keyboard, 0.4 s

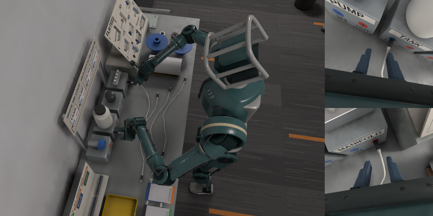R -168 1446 996, -42 89 18, 33 -3 94, 34. L -225 1445 635, -49 87 9, -2 -11 99, 34. Base. Camera 1532, 0 87 49, 100 0 0

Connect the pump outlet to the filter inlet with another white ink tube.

R> d32 r8 s28 e21 j1 L> d32 r9 s47 k2 q21 l2
